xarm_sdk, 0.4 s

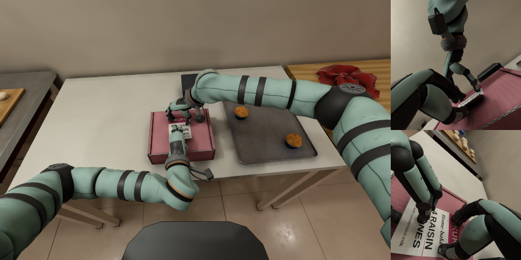R 497 56 88, 0 0 -100, 36 93 1, 44, tips 13 11 104, 20 67 105, 5 68 105. L 423 48 98, 69 2 -72, -70 -21 -68, 17, tips 12 -23 104, 17 -53 106, 4 -52 105. Base. Head 0 50. Camera 104 0 572, 59 0 -81, 0 -100 0
right.set_servo_cartesian([497.2, 55.5, 87.6, 179.7, 0.1, 158.9])
right.set_gripper_position(467)
right.move_thumb(13.0, 10.6, 103.9)
right.move_index(20.0, 67.2, 105.2)
right.move_middle(5.1, 67.7, 104.7)
left.set_servo_cartesian([422.8, 47.8, 98.4, -136.6, -7.7, -80.4])
left.set_gripper_position(175)
left.move_thumb(12.4, -23.0, 104.1)
left.move_index(17.4, -52.6, 105.6)
left.move_middle(3.9, -51.8, 105.2)
base.move(0.0, 0.0, 0.0)
head.move(-0.1, 50.0)

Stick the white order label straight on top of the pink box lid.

right.set_servo_cartesian([496.9, 54.2, 84.3, 180.1, 0.1, 158.9])
right.set_gripper_position(479)
right.move_thumb(13.0, 10.5, 104.9)
right.move_index(20.0, 68.8, 105.3)
right.move_middle(5.3, 68.5, 105.2)
left.set_servo_cartesian([394.4, 57.9, 108.9, -139.0, -5.8, -83.3])
left.set_gripper_position(150)
left.move_thumb(12.6, -25.8, 104.1)
left.move_index(17.3, -52.7, 105.6)
left.move_middle(4.0, -52.0, 105.3)
base.move(-0.1, 0.0, 0.0)
